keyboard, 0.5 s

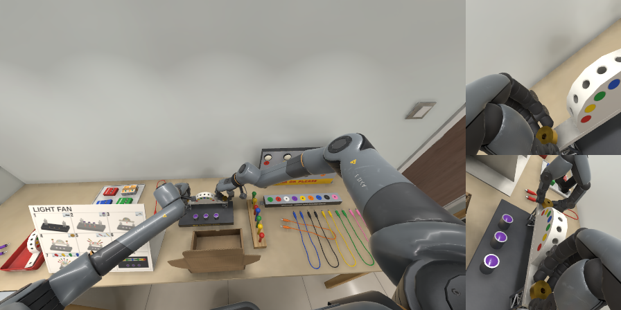R -39 671 429, 1 100 -1, -97 1 25, 17, tips 16 30 123, 25 64 124, 6 63 123, -13 41 59. L -229 671 421, -1 100 -1, 7 -1 -100, 17, tips 17 -29 123, 25 -63 124, 6 -62 123, -13 -40 59. Base. Camera 782, 0 67 74, 100 0 0

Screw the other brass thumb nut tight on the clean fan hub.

R> r1 e45 l1 x15 L> a1 f1 s1 e46 x15 ring 0 -2 -3
